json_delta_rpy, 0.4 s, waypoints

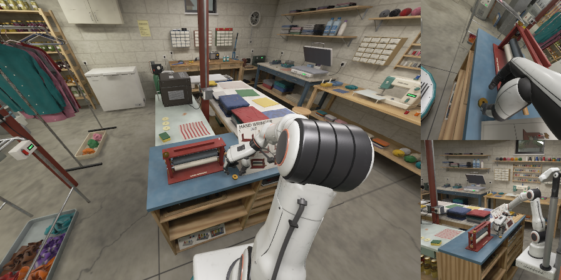R 492 -65 60, 0 2 -100, 23 97 1, 27, tips 21 32 177, 21 101 178, 9 62 106, -14 57 94, -31 56 85. Base. Camera 27 142 676, 77 -12 -62, -16 -99 0

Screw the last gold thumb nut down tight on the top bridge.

{"arm": {"position": {"x": 4.0, "y": -8.0, "z": -6.5}, "rotation": {"roll": -0.9, "pitch": 0.2, "yaw": 2.2}, "thumb": {"thumb_x": 0.1, "thumb_y": -0.1, "thumb_z": 0.0}, "index": {"index_x": -0.2, "index_y": 0.1, "index_z": 0.0}, "middle": {"middle_x": -0.1, "middle_y": 0.0, "middle_z": 0.1}, "ring": {"ring_x": 0.0, "ring_y": 0.1, "ring_z": 0.0}, "little": {"little_x": 0.2, "little_y": 0.0, "little_z": 0.1}}, "base": {"forward": -0.1, "left": 0.0, "turn_left": 0.0}}
